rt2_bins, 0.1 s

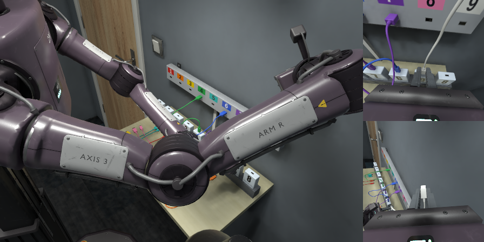R 701 -101 477, 36 81 -47, 87 -12 47, 15. L 629 -41 115, 75 34 -57, 42 -91 0, 11. Base. Camera 280 -587 796, 20 75 -63, 97 -26 0

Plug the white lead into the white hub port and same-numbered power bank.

0 129 128 128 128 128 128 254 128 128 131 128 128 128 255 128 128 128
